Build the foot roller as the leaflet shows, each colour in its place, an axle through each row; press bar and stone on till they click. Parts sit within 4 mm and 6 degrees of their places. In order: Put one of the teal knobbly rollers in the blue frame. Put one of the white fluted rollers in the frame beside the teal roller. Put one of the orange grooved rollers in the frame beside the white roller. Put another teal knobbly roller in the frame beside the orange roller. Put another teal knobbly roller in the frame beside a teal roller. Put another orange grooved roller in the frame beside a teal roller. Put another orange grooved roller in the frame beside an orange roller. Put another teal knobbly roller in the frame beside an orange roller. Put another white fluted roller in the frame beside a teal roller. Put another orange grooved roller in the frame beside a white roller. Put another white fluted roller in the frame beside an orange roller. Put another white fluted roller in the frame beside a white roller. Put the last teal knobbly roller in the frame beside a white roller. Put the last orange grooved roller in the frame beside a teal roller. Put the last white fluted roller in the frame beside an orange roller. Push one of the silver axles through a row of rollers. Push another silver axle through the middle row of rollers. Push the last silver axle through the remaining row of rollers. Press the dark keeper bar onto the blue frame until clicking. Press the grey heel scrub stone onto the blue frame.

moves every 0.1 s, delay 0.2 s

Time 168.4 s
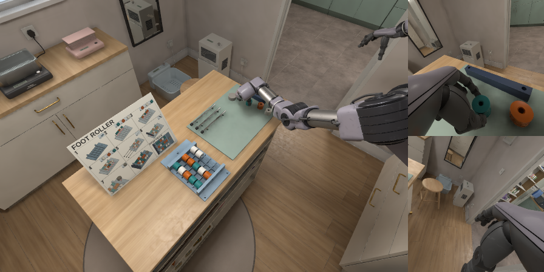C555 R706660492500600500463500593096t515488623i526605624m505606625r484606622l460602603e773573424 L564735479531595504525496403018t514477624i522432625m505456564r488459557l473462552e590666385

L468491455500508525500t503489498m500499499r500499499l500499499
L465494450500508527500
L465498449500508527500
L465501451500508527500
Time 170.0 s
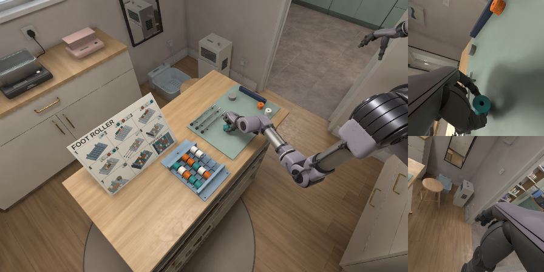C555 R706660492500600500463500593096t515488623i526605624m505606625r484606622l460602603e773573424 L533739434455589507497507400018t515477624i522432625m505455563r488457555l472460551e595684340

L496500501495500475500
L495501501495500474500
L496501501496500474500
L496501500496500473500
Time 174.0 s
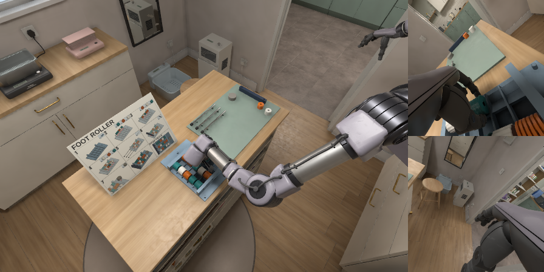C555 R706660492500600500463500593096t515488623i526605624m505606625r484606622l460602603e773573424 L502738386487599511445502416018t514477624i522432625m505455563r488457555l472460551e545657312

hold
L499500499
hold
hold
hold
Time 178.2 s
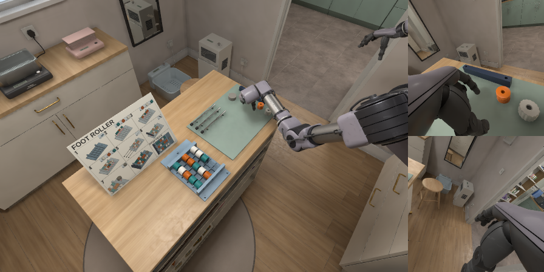C555 R706660492500600500463500593096t515488623i526605624m505606625r484606622l460602603e773573424 L571729471535594504523495403033t515487624i523421625m505456574r489460566l473462559e596673375

L511500512
hold
L500500500
hold
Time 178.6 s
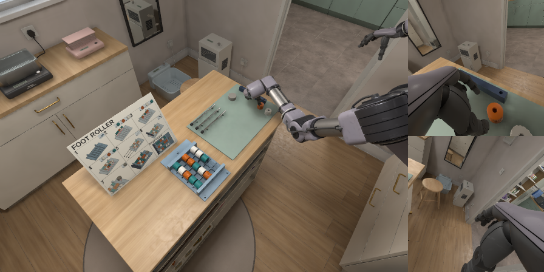C555 R706660492500600500463500593096t515488623i526605624m505606625r484606622l460602603e773573424 L576729477537593504527494404033t515487624i523421625m505456574r489460566l473462559e599670380

hold
hold
L507506501
L514513501501500500500
L516517501
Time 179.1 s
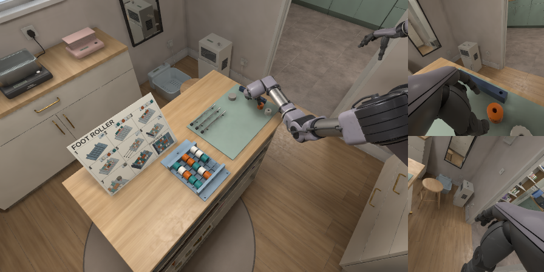C555 R706660492500600500463500593096t515488623i526605624m505606625r484606622l460602603e773573424 L577730478537593505527494404033t515487624i523421625m505456574r489460566l473462559e599670380

L512519500
L507518501
L503517500
L500510501
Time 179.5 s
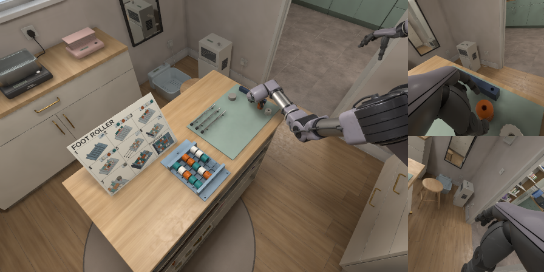C555 R706660492500600500463500593096t515488623i526605624m505606625r484606622l460602603e773573424 L582737478537593505527495404033t515487624i523421625m505456574r489460566l473462559e602670381

hold
hold
hold
hold
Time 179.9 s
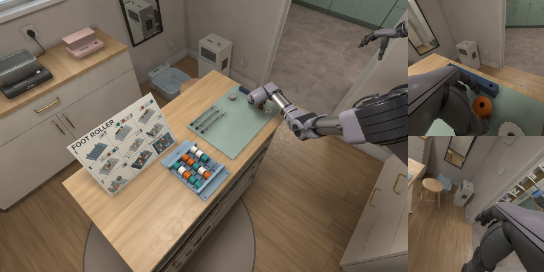C555 R706660492500600500463500593096t515488623i526605624m505606625r484606622l460602603e773573424 L582740478537593505527495404033t515487624i523421625m505456574r489460566l473462559e601669382

hold
Lt500497500i499503500
Lt500493500i499507500
Lt500490500i499510500
Lt500496500i499504500
Lt501496500i500504500m500500499r500500499
Lt500501500i500501500m500500501r500501500
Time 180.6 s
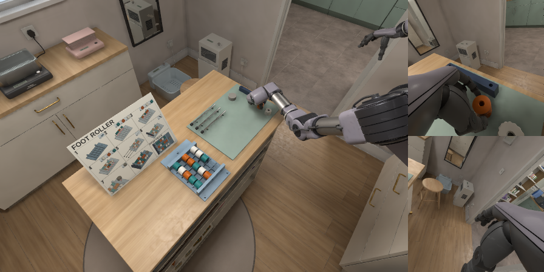C555 R706660492500600500463500593096t515488623i526605624m505606625r484606622l460602603e773573424 L582740478537593505527495404021t515478624i523430626m505456574r489460566l473462559e601670382

Lt500498500i500504500r500500501
Lt500496500m500500501
Li500501500
Li500503499m500500499r500500499
Lt501493499i500508498m500500497r500500497l500500498
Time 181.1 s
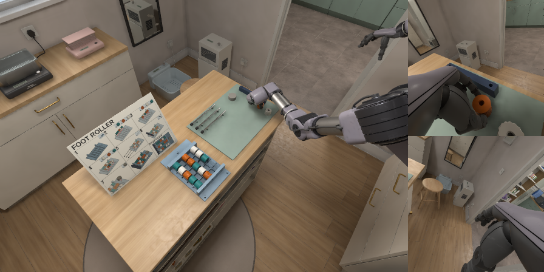C555 R706660492500600500463500593096t515488623i526605624m505606625r484606622l460602603e773573424 L582740478537593505527495404019t515478624i522431626m505456575r489460567l473462559e601670382

Lt501490498i499513497
Li499512497m500500497r500500497l500500497
Lt501488497i499512497m500500497r500500497
Lm500500497r500500497l500500498
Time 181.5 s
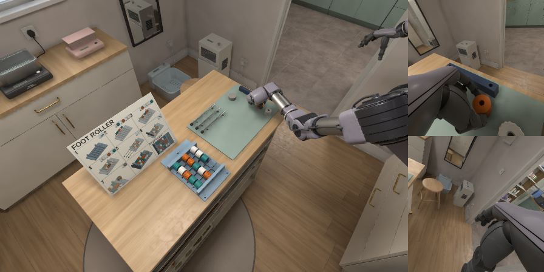C555 R706660492500600500463500593096t515488623i526605624m505606625r484606622l460602603e773573424 L582740478537593505527495404018t514477624i522432625m505456572r489460564l473462557e601670382

Lm500500497r500500497l500500498
Lt503489498m500500497r500500497l500500498
L500497500
L500491499m500500497r500499497l500499498
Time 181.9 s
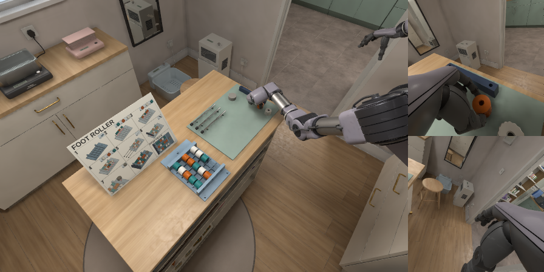C555 R706660492500600500463500593096t515488623i526605624m505606625r484606622l460602603e773573424 L582740478537593505527495404017t514476624i522432625m505456568r489460560l473462554e601670382

L495487493500501504500
L486487482500503511500m500500497l500499498
L476488470500505518500m500499498r500499499
L470489462500507522500
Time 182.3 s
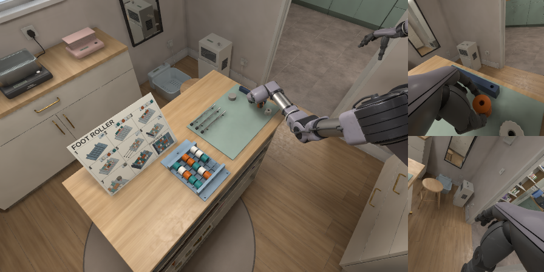C555 R706660492500600500463500593096t515488623i526605624m505606625r484606622l460602603e773573424 L580735475531595505526497403017t514477624i522432625m505456564r488459557l473461552e603673377

L466491457500508525500m500499499r500498499l500499499
L463494453500509527500
L463498453500508527500
L463501453500508526500
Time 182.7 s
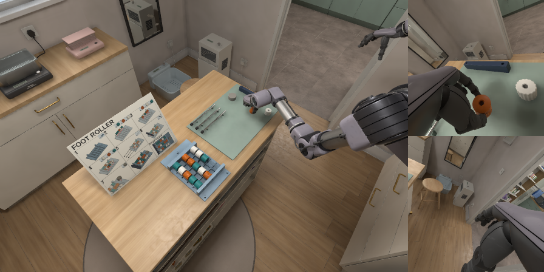C555 R706660492500600500463500593096t515488623i526605624m505606625r484606622l460602603e773573424 L565732458497600504515504401018t514477624i522432625m505455563r488457556l472460551e607680362

L467503458500507523500
L470503463500507521500
L475503468500506518500
L478504472500505516500
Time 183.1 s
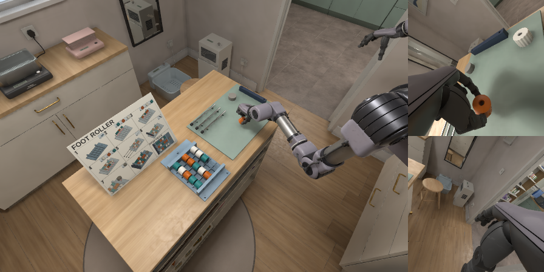C555 R706660492500600500463500593096t515488623i526605624m505606625r484606622l460602603e773573424 L550732440465593506502507400018t514477624i522432625m505455563r488457556l472460551e607684345

L485507480500503511500
L493511492500501506500
L501512499
L507511499
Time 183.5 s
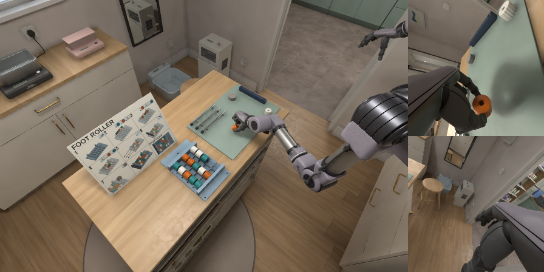C555 R706660492500600500463500593096t515488623i526605624m505606625r484606622l460602603e773573424 L543734432450586508496507400018t514477624i522432625m505455563r488457556l472460551e605685336

L509509498500500497500
L508508498499500491500
L504508498497500484500
L499504500496500479500
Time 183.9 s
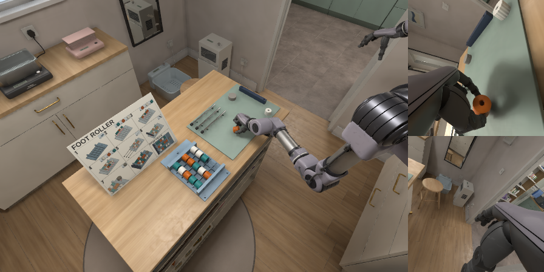C555 R706660492500600500463500593096t515488623i526605624m505606625r484606622l460602603e773573424 L546738431454589508497507400018t514476624i522433625m505455563r488457556l472460551e606685336

L497503500495500475500
L497503500495500473500
L497503500495500473500
L497504500495500473500t505488498
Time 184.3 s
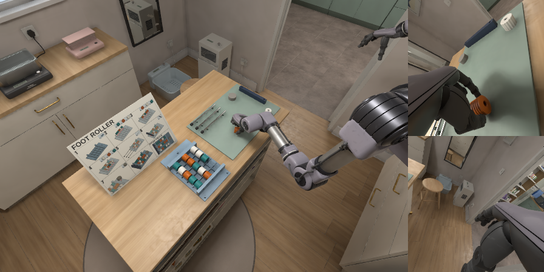C555 R706660492500600500463500593096t515488623i526605624m505606625r484606622l460602603e773573424 L546739432484599503499502400018t513477624i522433625m505455563r488457556l472460551e593684338

L498500499496500478500
L499492499
L498483495500502497500
L492476488502504502500
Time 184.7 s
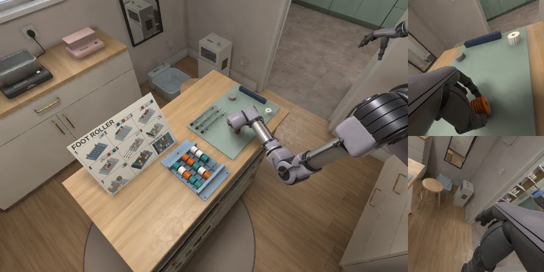C555 R706660492500600500463500593096t515488623i526605624m505606625r484606622l460602603e773573424 L546738431512599497498498400018t516477624i522433625m505455563r488457556l472460551e581681341

L483476477503507505500
L478479468504511508500t501488497
L473486461504513510500
L469493454505515511500
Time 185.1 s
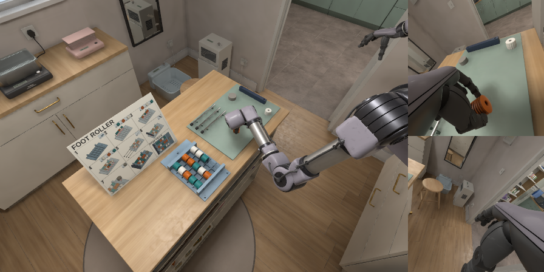C555 R706660492500600500463500593096t515488623i526605624m505606625r484606622l460602603e773573424 L540728423505600501489501401018t516477624i522433625m505455563r488457556l472460551e573679329

L466498450505516511500
L466500451506515511500
L467500453506515511500
L469501455505514510500
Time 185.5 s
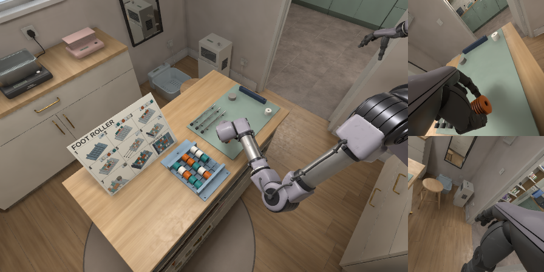C555 R706660492500600500463500593096t515488623i526605624m505606625r484606622l460602603e774573424 L526726404490599509467505406018t515477624i522433625m505455563r488457556l472460551e556665307

L472502461504512509500
L475505465504511508500
L480507471504509506500
L483509476502506505500
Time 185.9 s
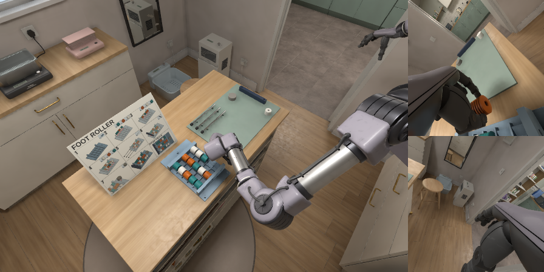C555 R706660492500600500463500593096t515488623i526605624m505606625r484606622l460602603e773573424 L514727388478596518450505414018t515477624i522433625m505455563r488457556l472460551e544646294

L488508484501503503500
L495505493
L498501498
hold
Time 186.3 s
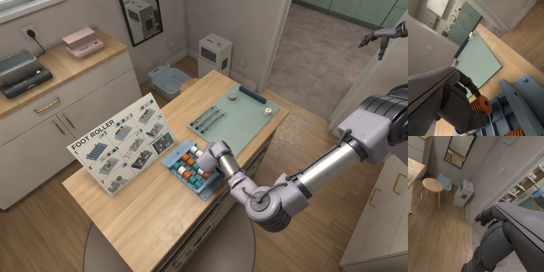C555 R706660492500600500463500593096t515488623i526605624m505606625r484606622l460602603e773573424 L509730381475594522445504417018t515477624i522433625m505455563r488457556l472460551e541641293

hold
L501508499502501503500
L502515498505502506500
L503516497505502506500
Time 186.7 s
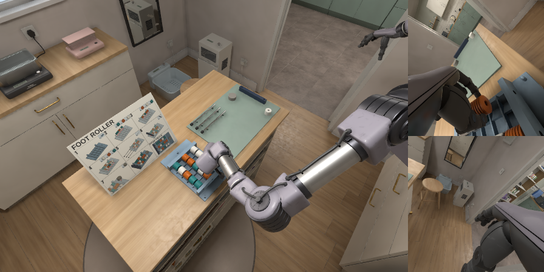C555 R706660492500600500463500593096t515488623i526605624m505606625r484606622l460602603e773573424 L508731380474594523444504417018t515477624i522433625m505455563r488457556l472460551e541642293

L502510498503501504500
L502505498501500501500
L503502498499500498500
L500500500494500493500
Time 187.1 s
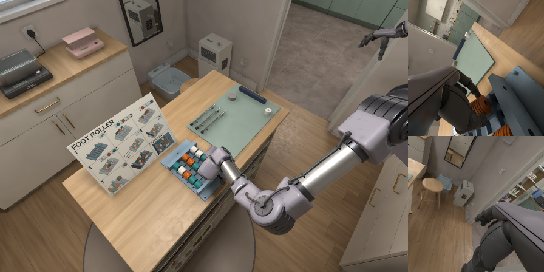C555 R706660492500600500463500593096t515488623i526605624m505606625r484606622l460602603e773573424 L509736380469591528443505418018t515477624i522433625m505455563r488457556l472460551e545646292

L497500502490500489500
L495501504488500487500
L495502504489500488500
L497503503493500493500
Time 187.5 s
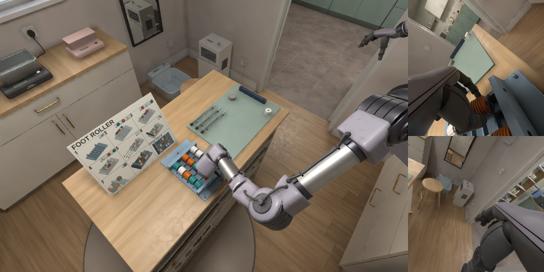C555 R706660492500600500463500593096t515488623i526605624m505606625r484606622l460602603e773573424 L509736380481597517443503418018t515477624i522433625m505455563r488457556l472460551e544649298

L498503502496500496500
hold
L500501501
hold
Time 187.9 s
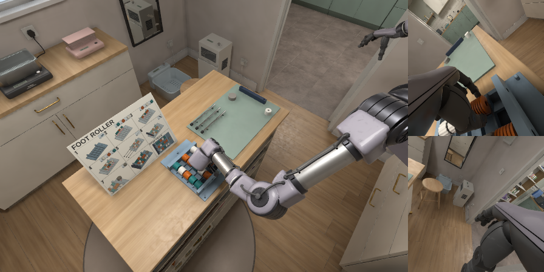C555 R706660492500600500463500593096t515488623i526605624m505606625r484606622l460602603e773573424 L508737381489599510443502418018t515477624i522433625m505455563r488457556l472460551e544653303

hold
Lt501491499i500508498
Lt500497500i500503500
Lt500501500i500499500
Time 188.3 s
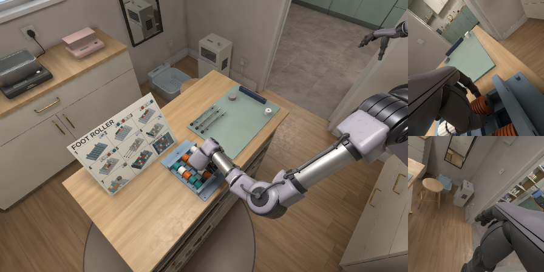C555 R706660492500600500463500593096t515488623i526605624m505606625r484606622l460602603e773573424 L508737381489599510443502418018t515477624i522433625m505455563r488457556l472460551e545653303

hold
Li500499500
Lt500501500i500499500
Lt500503500i500497500
Lt501507500i501493500m500501503r500501503l500501502
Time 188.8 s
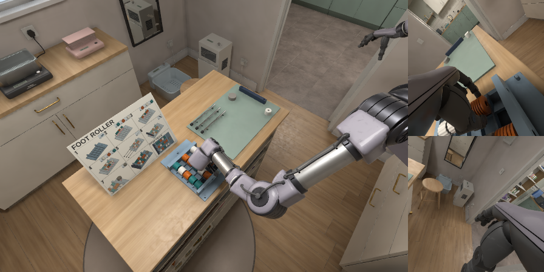C555 R706660492500600500463500593096t515488623i526605624m505606625r484606622l460602603e773573424 L508737381489599510443502418021t515479624i522431626m505455563r488457556l472460551e545653303

Lt501508500i501491500m500501506r500503506l500501504
Lt500505500r500503507l500501504
Lm500500506r500502506l500501505
Lm500500506r500500504l500501504
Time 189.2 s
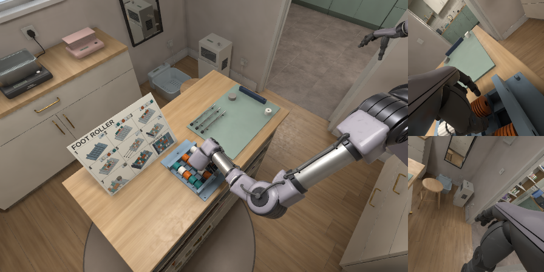C555 R706660492500600500463500593096t515488623i526605624m505606625r484606622l460602603e773573424 L508737381489599510443502418032t515486624i523422626m505456568r489460561l473461554e545653303

Lr500500503l500501504
hold
L500497500
L499485500
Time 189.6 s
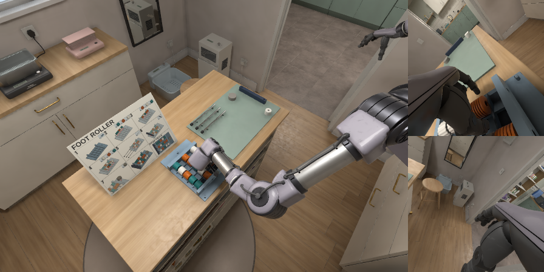C555 R706660492500600500463500593096t515488623i526605624m505606625r484606622l460602603e773573424 L508737381489599510443502418033t515487624i523421626m505456573r489460565l473462559e545653303

L501474502
L513477515499499498500
L527487530497498496500
L537496543496498494500
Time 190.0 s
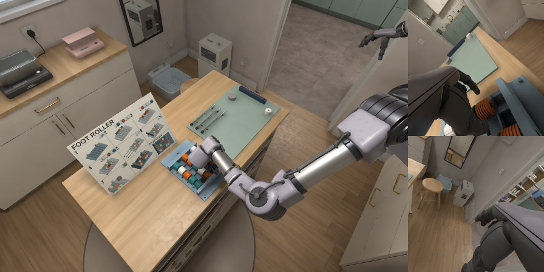C555 R706660492500600500463500593096t515488623i526605624m505606625r484606622l460602603e773573424 L509730381489599510443502418033t515487624i523421626m505456574r489460566l473462560e542648300

L540498548495497494500
L543500551495497493500
L544500552495497493500
L542500551494497493500
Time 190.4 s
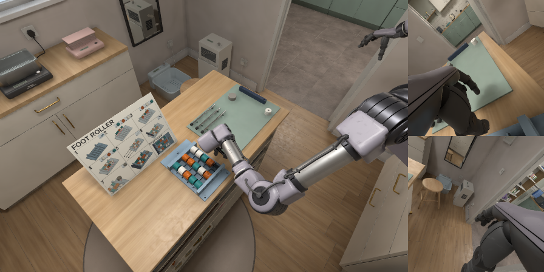C555 R706660492500600500463500593096t515488623i526605624m505606625r484606622l460602603e773573424 L524729399497600503447501415033t515487624i523421626m505456574r489460566l473462560e553665313

L544500552494497493500
L544500551495497493500
L543500550495497493500
L543500551494497493500
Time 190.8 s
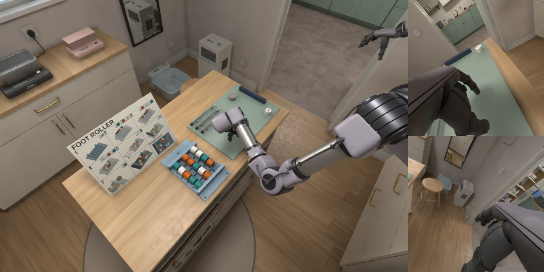C555 R706660492500600500463500593096t515488623i526605624m505606625r484606622l460602603e773573424 L542729419507600496450500413033t515487624i523421626m505456574r489460566l473462560e568677336

L543500551494497493500
L543500550495497493500
L543500550495497493500
L540499547495497494500
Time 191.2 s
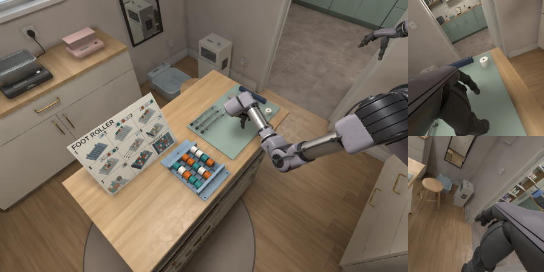C555 R706660492500600500463500593096t515488623i526605624m505606625r484606622l460602603e773573424 L563729443520597488455498411033t515487624i523421626m505456574r489460566l473462560e582677360

L537499543496497495500
L532500538496498495500
L529500534497498495500
L524499529
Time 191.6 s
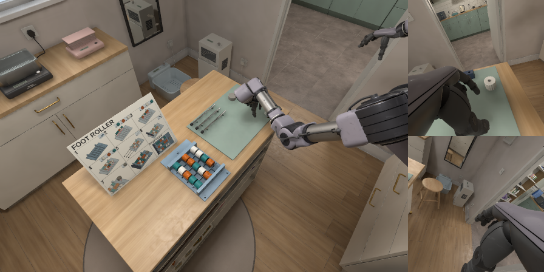C555 R706660492500600500463500593096t515488623i526605624m505606625r484606622l460602603e773573424 L577729459527595482458496410033t515487624i523421626m505456574r489460566l473462560e590670379

L521500523499499499500
L512501513
hold
hold
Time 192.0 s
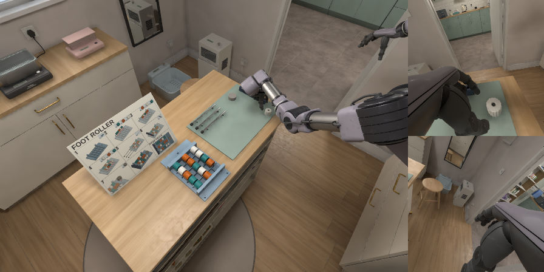C555 R706660492500600500463500593096t515488623i526605624m505606625r484606622l460602603e773573424 L587729470532593480459494409033t515487624i523421626m505456574r489460566l473462560e592663389

L500500500
L501500500
L506506496
L511513493
